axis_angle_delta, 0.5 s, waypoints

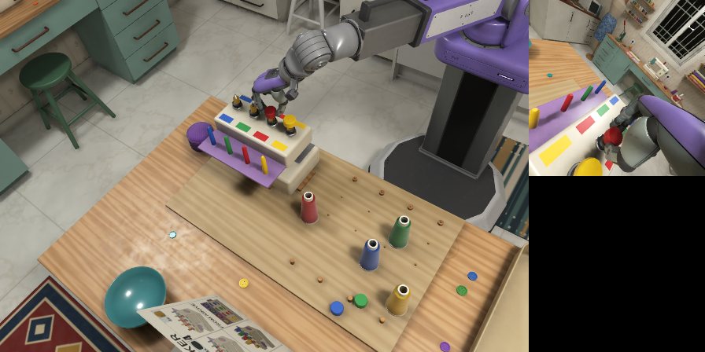R 705 -285 255, 0 0 -100, 29 -96 0, 24, tips 15 28 122, 24 66 123, 7 68 123, -8 31 75, -17 31 66. Base. Camera 1230 266 1037, -37 -45 -81, -65 75 -11

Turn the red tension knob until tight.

position: 0.0 -0.1 0.0; rotation: 0.00 0.01 -1.00 43.3; gripper: 0.7; thumb: 0.4 2.0 -0.8; index: -0.1 -0.8 -0.2; middle: -0.1 -1.3 -0.5; ring: 0.0 -0.2 -0.7; little: 0.2 -0.1 -0.8
base: 0.0 0.0 0.0
